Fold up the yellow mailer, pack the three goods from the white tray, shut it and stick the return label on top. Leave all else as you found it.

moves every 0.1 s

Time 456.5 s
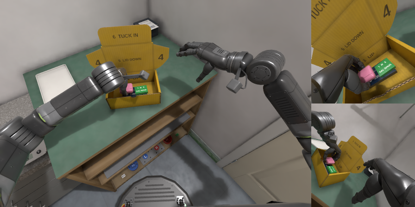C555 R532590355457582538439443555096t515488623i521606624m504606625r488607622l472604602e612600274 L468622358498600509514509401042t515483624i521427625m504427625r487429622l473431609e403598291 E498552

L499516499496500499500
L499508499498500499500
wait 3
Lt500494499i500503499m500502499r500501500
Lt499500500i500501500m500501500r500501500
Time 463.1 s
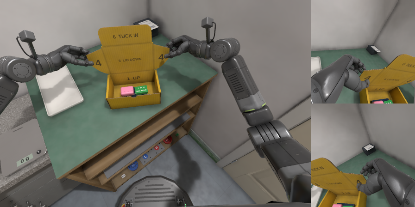C555 R513593381413550503503500600031t515524625i521570626m504570625r488570622l472573609e585607293 L437593371583550526530500405031t515476624i521431626m504430625r488429622l472427609e375590263 E498552

hold
Rt500504500i500497500m500497500r500497500l500498500 Lt500498500i500503500m500503500r500504500l500503500
Rt500506500i500494500m500495500r500495500l500495500 Lt500495500i500506500m500505500r500506500l500505500
Rt500506500m500495500r500495500 Lm500506500r500506500l500505500
Rt500505500i500494500m500495500r500495500l500495500 Lt500496500i500506500m500506500r500506500l500505500
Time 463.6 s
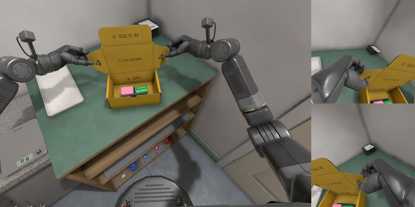C555 R513593381413550503503500600020t515529625i521564626m504565625r488565622l472568609e585607293 L437593371583550526530500405021t515472624i521436626m504435626r488435622l472432609e375590263 E498552

Rt500505500i500494500m500495500r500495500l500495500 Lt500496500i500506500m500506500r500506500l500505500
Rt500505500i500494500m500495500r500495500l500495500 Li500506500m500506500r500506499l500505500
Rt500505500i500494500m500495500r500494500l500494500 Lt500496500i500506500m500506500r500506499l500505500
Rt499505500i500494500m500495500r500494500l500494500 Lt500496500i500506500m500506500r500506500l500505500
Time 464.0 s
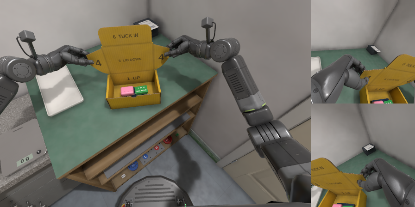C555 R513593381413550503503500600008t516535625i521557626m504559625r488559622l472562609e585607293 L437593371583550526530500405010t515468624i521443626m504443626r488443621l472439609e375590263 E498552

Rt499505500i500494500m500495500r500494500l500494500 Lt500496500i500506499m500506499l500505500
Rt500505500i500494500m500495500r500494500l500494500 Lt500496500i500506499m500506499r500505500l500505500
Rt500506500m500495500r500495500l501494500 Lt500496500r500504500l500505500
Rt500503499m500499500r500499499l501495500 Lt500495500i500502500m501500500l501504500
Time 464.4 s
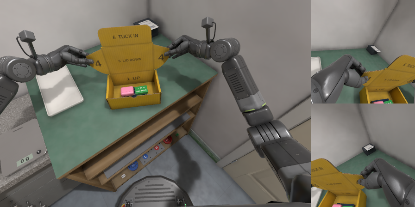C555 R513593381413550503503500600000t515538626i521553626m504554626r488553623l472554610e585607293 L436593371583550526530500405001t515464625i521449625m504448625r488448622l472445609e375590263 E498552

Rt501512496i500494498m500499499r500498499l500495500 Lt501492498i499503499m501501499r500505500l501507500
Rt502520491i499489495m500497497r500497499 Lt502484494i499507497m500504498r500503499
Rt503525489i499486494m500494497r500497499 Lt502478490i499511494m500507496r501505498
Rm500494497r501496498 Li499511495m500506497r501505497
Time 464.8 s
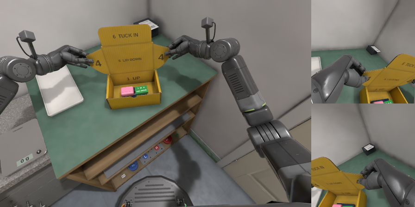C555 R513593381413550503503500600000t515540624i521552626m504554625r487553622l472550610e585607293 L437593371583550526530500405000t515462624i521449625m504448625r487449622l473451609e375590263 E498552

Ri498485494l501499500 Lt502478491i499512495m501507497
Lr501504498
Rr500498499
Lr501503499
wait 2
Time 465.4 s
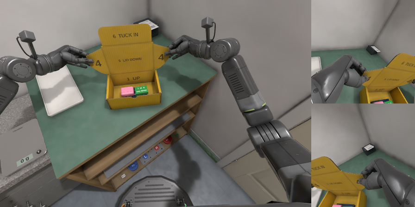C555 R513593381413550503503499600000t515540624i519553626m504554625r487552621l473549610e585607293 L437593371583550526530500405000t516462624i522450625m505449625r488450622l473451609e375590263 E498552

R499501494499509500500 L499501494499491500500
R499501489499519500500 L501502489499482500500
R498501485500524500500 L503501486500476500500
R496501486500525500500 L504501487500475500500
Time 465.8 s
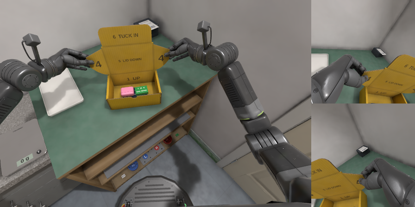C555 R513593379416550521524500597000t514540624i519552626m503554625r487553621l473549610e583612289 L437593368575551541548500412000t516462624i522450625m505449625r488449622l473451609e375593259 E498552

R495501485500523500500 L505501487500476499500
R493501484500520500500 L507501486500479499500
R492501483500518500500 L509501486500481499500
R490501484499517500500 L511501487500483499500
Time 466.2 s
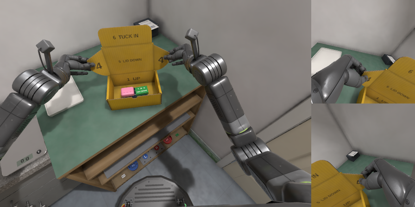C555 R513593374426550545551499586000t514541624i519552626m503554625r487553622l473549610e573619284 L439593364560551562572500431000t515462624i522450625m505448625r488448622l473451609e383604259 E498552

R487501484499513500500 L513501488500487499500
R485501485500509500500e491505495 L515502489500490499500
R483501486500507500500e500500500 L516501491500492499500
R482501488500507500500e503497504 L518501492500493500500
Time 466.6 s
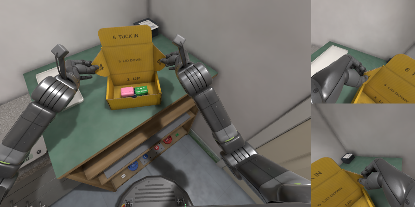C555 R509593369434550556564499576000t515541624i519553626m504553625r487551621l473549610e567622283 L444593360549550572583500444000t516462624i523449625m505450625r488451621l473451609e392611263 E498552

R480501490500505500500t502522491i500483493r501500500e504495507 L518501495499496500500i497513494m500505498
R479501492e506493509 L518502497499498500500
R479502494499501500500i502483493m501497499r500499500e507491511 L518502500499499500500
R480503496499501500500e506491510 L518502501500499500500
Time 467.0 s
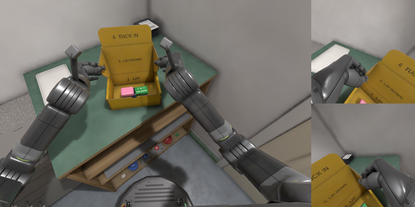C555 R504592366438550561570499572000t516540625i519555627m504553624r488551621l473549610e566619287 L450593358543550575586500450000t517463624i520447626m504449625r488453621l473451609e399614268 E498552

R484503498e505494506 L514503502
Rt493523490i495482493m500498499 L510503501
Lt498477491i500518493
Rt490524489i493481492
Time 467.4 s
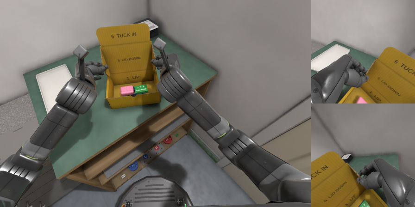C555 R502593366440550562572500569000t521539625i525557627m504553625r488550621l473549610e565617289 L452593359541550576588501452003t518464625i520444627m504447626r488453621l473451609e401615269 E498552

hold
Rt496514495i497488496m500498499 Lt498486495i500511496m500504498
Rt501502500i501497500m500499500 Lt500498499i500502499m500501499
Rt502499500i502500500m500500499r500501500l500501500 Lt500501500i500499500m500499500r500499500l500499500
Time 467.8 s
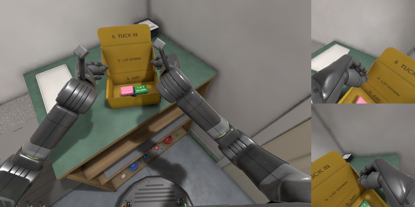C555 R501593366440550562572500570002t518539625i522558628m504554625r488550621l473549610e565617289 L452593359541550576588501452004t518464625i520444627m504447626r488453621l473451609e401615270 E498552

Rt502499500i502500500m500501500r500502500l500502500 Lt500501500i500499500m500499500r500498500l500498500
Rt501499499i501500499m500502500r500503500l500503500 Lt499501500i499499500m500497500r500497500l500497500
Rt500498499i501500499m500503500r500503500l500503500 Lt500502499i499499499m500497500r500497500l500497500
Rt498494499i500507499m500508500r500509501l500512501 Lt499506500i500493499m500491500r500489501l500489501
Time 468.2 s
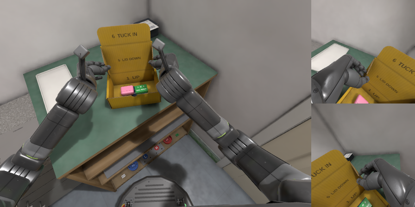C555 R500593366438550561570500571007t521536625i525562628m504555625r488552620l473551610e565617289 L453593359543550575587500450009t518467625i520440627m504445626r488450621l473449609e401615270 E498552

Rt496488499i499512498m500513500r500512501l499518500 Lt498511499i501485499m500488499r500484501l499484501
Rt496485500i497514496m500517501r500516501l499519500 Lt497514500i501483498m500485500r499480501l500483500
Rt497484500i497516495m500518501r500517500l500517499 Lt498516500i502480497m500483500r499480500l500481499
Rt498487500i497514496m500514500r500512500l501513500 Li502485497m500486500l500485500
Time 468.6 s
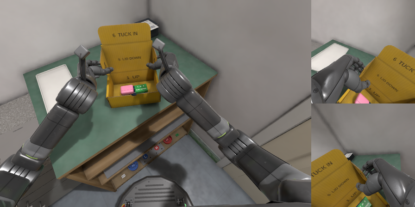C555 R500593365438550560570500572035t517523624i523576625m504571625r488567622l472571610e566617289 L454593359544550575586500449037t516479625i520425625m504430626r488431622l472432610e401615270 E498552

Rt498492500i497509498m500509500r500511500l501510499 Lt499505500i501496500m500489499r500491500l500489499
Ri499499502m500505500 Li500503502m500493499
Ri500495503m500501500 Li499505502m501497499
Ri501494503 Li499505501m500501500l500499500
